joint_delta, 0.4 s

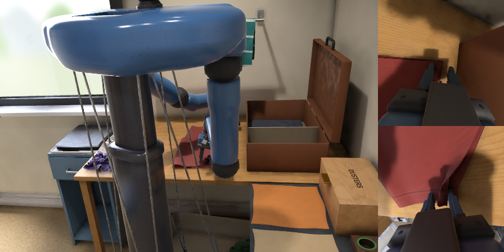R joints -36 -1 109 12 -106 14, 341 28 786, -9 18 -98, 42 -89 -20, 35. L joints -10 45 35 0 -48 34, 778 87 795, 53 -10 -84, 32 -90 31, 35. Torso joints 638. Base. Camera -791 -672 1516, 76 52 -38, 54 -84 -8

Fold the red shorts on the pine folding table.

R485506501446479501500 L501501492528519487500 B500500500
